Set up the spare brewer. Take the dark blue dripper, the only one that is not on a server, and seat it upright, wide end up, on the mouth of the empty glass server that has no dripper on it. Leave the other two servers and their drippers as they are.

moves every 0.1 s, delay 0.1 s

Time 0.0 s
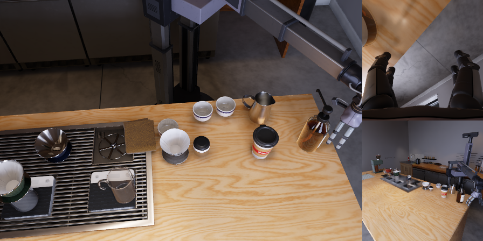C555 R656759423500600500564500577126t518426647i518574647m482574647r482426647e642698443

hold
R500500501499500499500
R500500503497500498500
R500499509492499495500
R501497517487499491500
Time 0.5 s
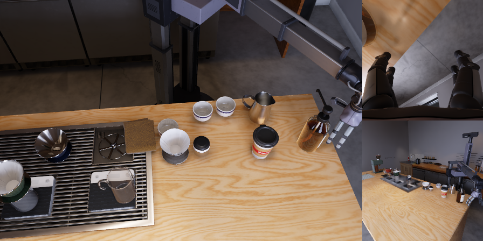C555 R657759424503600495564502577126t518426647i518574647m482574647r482426647e640698448

R499493527486499485500
R497489534488500480500
R493485539493502475500
R490480543498505471500
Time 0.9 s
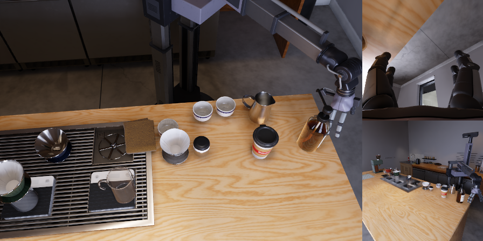C555 R656755437530593478565497576126t518426647i518574647m482574647r482426647e624698471

R486475540503507469500
R484471535507508469500
R481468527509509470500
R479466520511510471500
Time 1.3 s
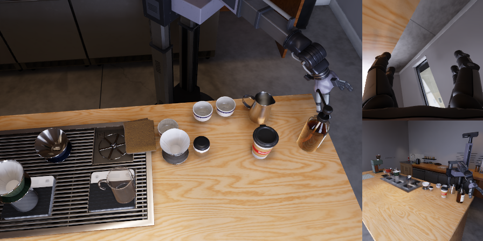C555 R651743452565573479564463567126t518426647i518574647m482574647r482426647e598698487

R475463513513511471500
R471461507514512472500
R466460499514512472500
R461459493515513473500
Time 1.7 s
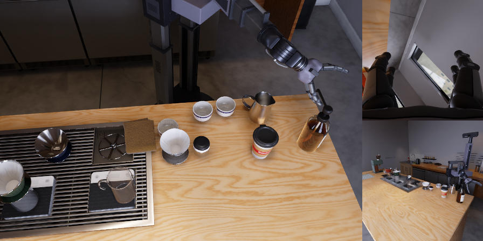C555 R639726456586546477551427545126t518426647i518574647m482574647r482426647e576698493

R457462487515512475500
R454465483515512477500
R452469480514512479500
R451472478513511481500
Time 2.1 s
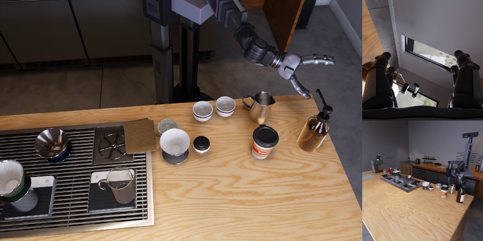C555 R620711449592521468529406520126t518426647i518574647m482574647r482426647e557698493

R449475476513511482500
R449479476512510484500
R448483476512510485500
R445485476512510486500
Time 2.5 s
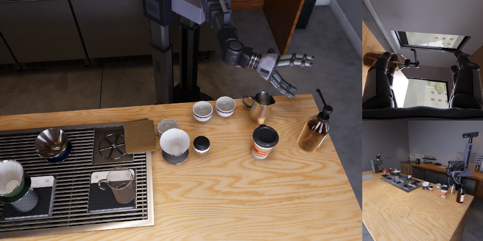C555 R598701439590506456506400499126t518426647i518574647m482574647r482426647e540698491

R445488477511509487500
R445490477511509488500
R444492477511509489500
R444494479511509489500
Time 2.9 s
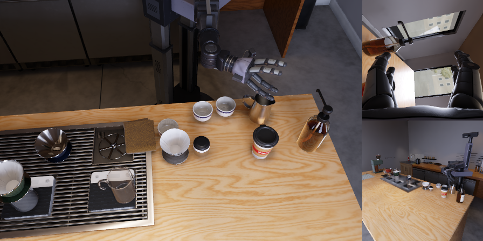C555 R574697429584498445487402483126t518426647i518574647m482574647r482426647e523698488

R442496480511508489500
R443497481511508490500
R442499482511508491500
R442500483511508491500
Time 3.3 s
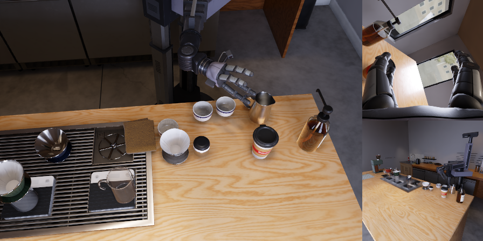C555 R549695421576496436470409470126t518426647i518574647m482574647r482426647e506698485

R442501485511508491500
R442503486511509492500
R442504488510509492500
R441504489510508492500
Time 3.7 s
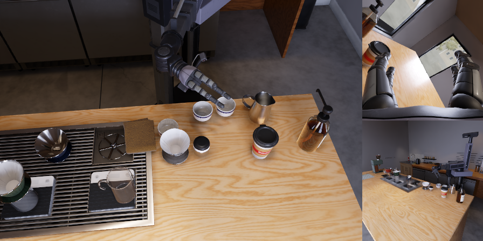C555 R523697415568498426455420461126t518426647i518574647m482574647r482426647e489698484

R441505491510508492500
R440506492511509492500
R440506494510509492500
R440507495510509492500
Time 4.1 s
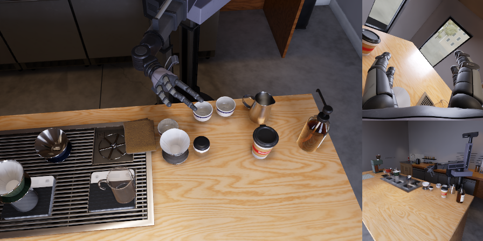C555 R498699411558502419441433456126t518426647i518574647m482574647r482426647e471698484

R440508497510509492500
R440508499510509492500
R440508500510509492500
R440508502509509492500
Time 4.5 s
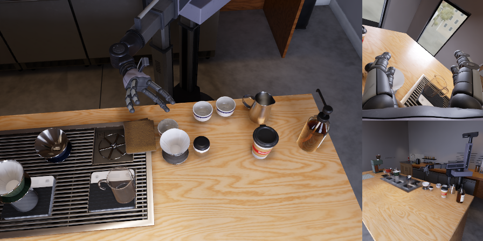C555 R472702411548508413428447455126t518426647i518574647m482574647r482426647e454698486

R440509504509509492500
R440509506509509491500
R440510507509510491500
R442510508509510492500
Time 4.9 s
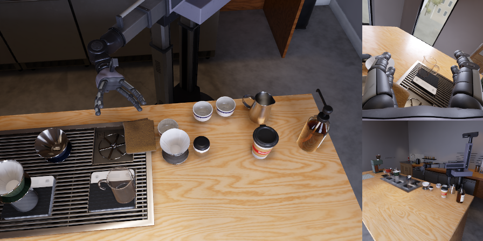C555 R443707413537515408415465461126t518426647i518574647m482574647r482426647e437698489

R442510510508510492500
R440510512508510492500
R441510514508510492500
R442510515508511492500
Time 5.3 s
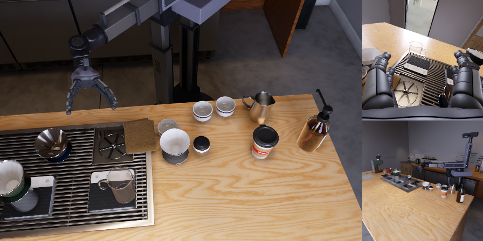C555 R420711418527521406408478469126t518426647i518574647m482574647r482426647e420698495

R444510517507511492500
R445510518507511492500
R448509518506510492500
R451509518506509492500
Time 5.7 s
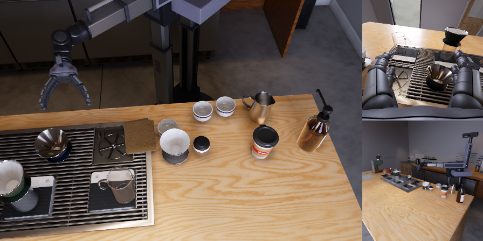C555 R397715426515527405402492482126t518426647i518574647m482574647r482426647e406698501

R460508516505508494500
R471505512503506496500
R482503508502504498500
R490502505501502499500
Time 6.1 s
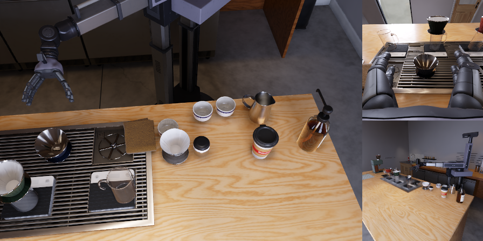C555 R383717431509531406400500490126t518426647i518574647m482574647r482426647e397698505

R497501502501501499500
hold
hold
hold
R500501500
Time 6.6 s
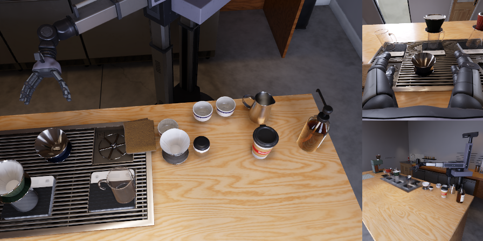C555 R382717432509532406400501491126t518426647i518574647m482574647r482426647e396698506

R500504500e500504500
R500510500e500511500
R500517500e500517500
R500524500e500521499
R500529500e500523498
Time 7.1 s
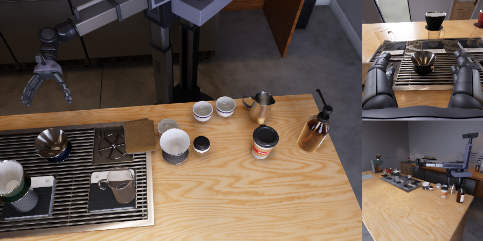C555 R382723432509532406400501491126t518426647i518574647m482574647r482426647e396704506

R500529499e500523498
R500527499e500523499
R500525500e500523500
R500524501e500522500
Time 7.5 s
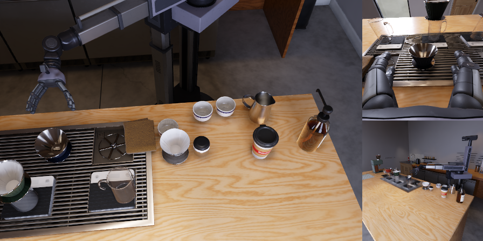C555 R382734432509534406400501491126t518426647i518574647m482574647r482426647e396714505

R500526500e500523500
R500525500e500522500
R500525500e500523500
R500525500e500522500
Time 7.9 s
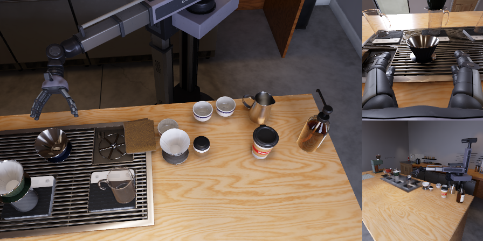C555 R382744432509534406400501491126t518426647i518574647m482574647r482426647e396724505

R500524500e500522500
R500519500e500522501
R500513500e500516501
hold
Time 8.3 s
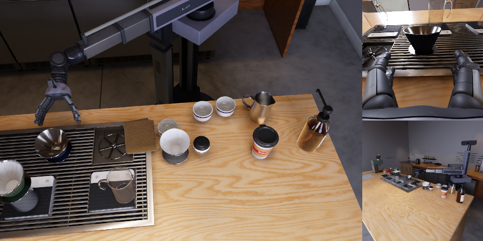C555 R382752432509532406400501491126t518426647i518574647m482574647r482426647e396733506

hold
R500499499
R500500496
R501500491
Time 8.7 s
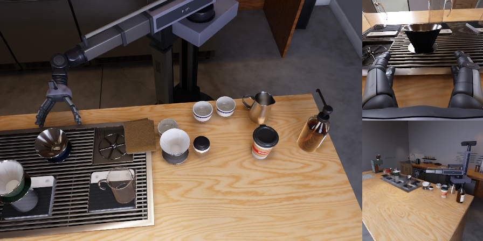C555 R382753432509532406400501491126t518426647i518574647m482574647r482426647e396733505

R503500481
R504499472499500500500
R504499466
R504499466
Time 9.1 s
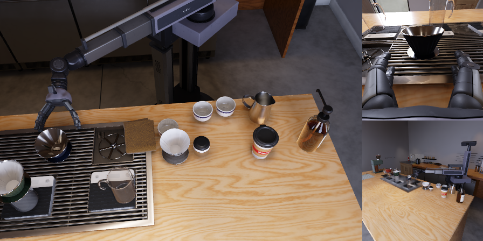C555 R383753422509532406400501491126t518426647i518574647m482574647r482426647e397733495

R504499467
R504499470
R503499475
R503499482
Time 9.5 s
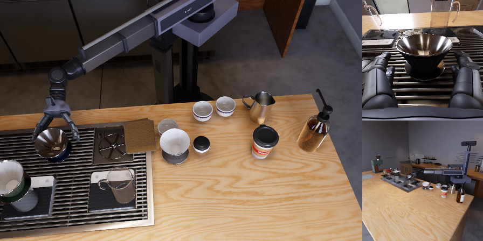C555 R385752409509531405400501491126t518426647i518574647m482574647r482426647e397733484

R502499488499501500500
R501499494
R500500499500500500500
R500500500
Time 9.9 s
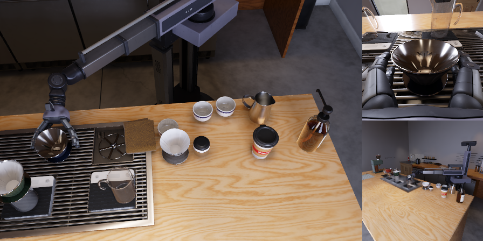C555 R386752404508531405400501492126t518426647i518574647m482574647r482426647e398733481

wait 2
Rt500505500i500495500m500495500r500505500
hold
Ri500496500m500496500
Rt500503500i500496500m500496500r500504500
Rt500503500i500496500m500496500r500504500
Rt500503500i500496500m500496500r500504500
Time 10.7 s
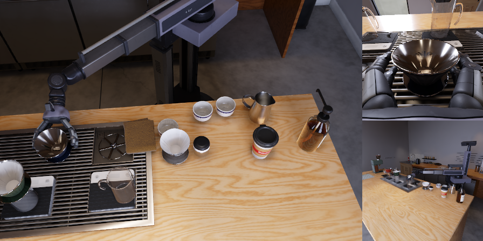C555 R386752404508531405400501492117t518433647i518566647m482566647r482434647e398733481

Rt500503500i500496500m500496500r500504500
Rt500503500i500496500m500496500r500504500
Rt500503500i500496500m500496500r500504500
Rt500503500i500496500m500496500r500504500
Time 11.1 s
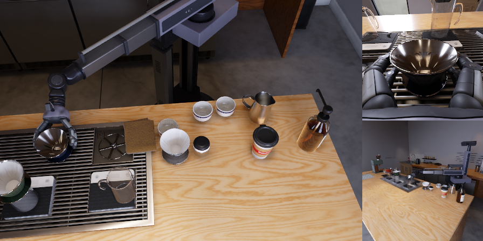C555 R386752404508531405400501492109t518437647i518562647m482561647r482439647e398733481

Rt500503500i500496500m500496500r500504500
Rt500503500i500496500m500496500r500504500
Rt500502500i500501500m500496500r500504500
Rt500498500m500496500r500504500
R500500500m500496500r500504500
Rm500496500r500504500
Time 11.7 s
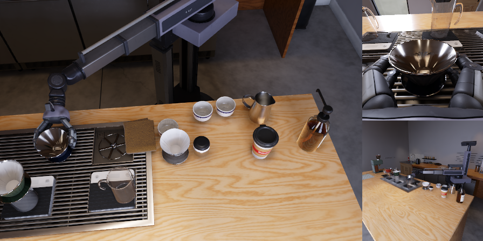C555 R386752404508531405400501492108t518437647i518561647m482554647r482446647e398733481

Rm500496500r500504500
Rm500496500r500504500
Rm500496500r500504500
Rm500496500r500504500
Rm500496500r500504500
Rm500496500r500504500
Rm500501500r500504500
Rt500507500i500497500m500498500r500502500
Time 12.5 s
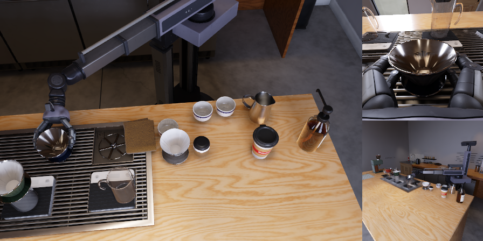C555 R386752404508531405400501492108t518437647i518561647m482548647r482453647e398733481

Rt500511501i500491502m500492500r500508500
Rt500513501i500486502m500486499r500513499
Rt500512501i500484502m500484499r500515499
Rr500513499
hold
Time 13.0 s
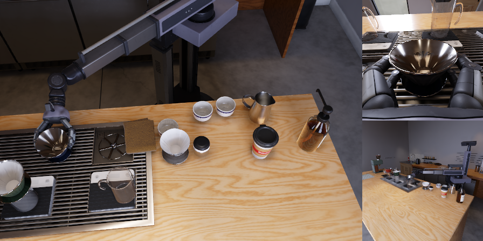C555 R386752404508531405400501492102t518442647i518559647m482547647r482456647e398733481

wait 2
R500496500e500496500
R500489500e500490500
R500481500e500482500
R500474500e500478501
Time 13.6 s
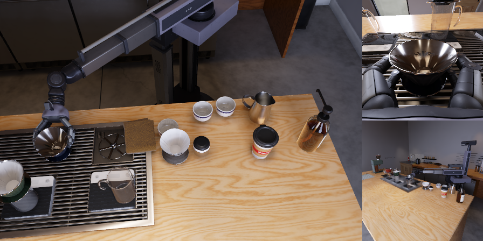C555 R386748404508531405400501492102t518442647i518559647m482547647r482456647e398729481

R500470500e500477502
R500472501e500477502
R500473501e500477501
R500474500e500478501
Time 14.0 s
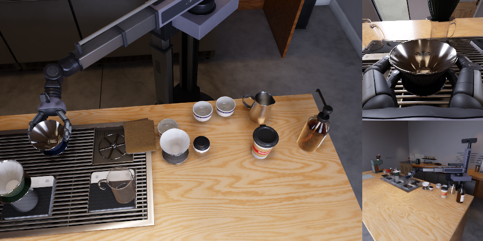C555 R386737404508529405400501492102t518442647i518559647m482547647r482456647e398719481

R500474500e500477500
R500474500e500477500
R500475500e500477500
R500479500e500477499
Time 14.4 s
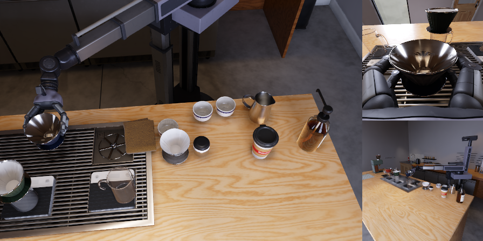C555 R385727404508529405400501492102t518442647i518559647m482547647r482456647e398709481

R500487500e501484499
hold
hold
hold
